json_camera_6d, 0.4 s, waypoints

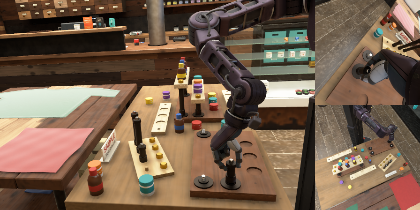R 192 159 677, 37 89 25, -90 29 31, 12, tips 13 22 104, 13 55 105, 5 38 53, -9 36 47, -18 35 42. Base. Camera 477, -7 -94 -34
{"arm": {"position": [0.192, 0.159, 0.677], "rotation": [-0.208, 0.342, -0.916, -0.904, 0.291, 0.314], "gripper": 0.012, "thumb": [0.013, 0.022, 0.104], "index": [0.013, 0.055, 0.105], "middle": [0.005, 0.038, 0.053], "ring": [-0.009, 0.036, 0.047], "little": [-0.018, 0.035, 0.042]}, "base": [0.000, 0.000, 0.000]}

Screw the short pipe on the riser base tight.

{"arm": {"position": [0.192, 0.158, 0.679], "rotation": [-0.678, 0.298, -0.672, -0.674, 0.114, 0.730], "gripper": 0.000, "thumb": [0.013, 0.029, 0.102], "index": [0.014, 0.046, 0.103], "middle": [0.005, 0.038, 0.053], "ring": [-0.009, 0.036, 0.047], "little": [-0.018, 0.035, 0.043]}, "base": [0.000, 0.000, 0.000]}
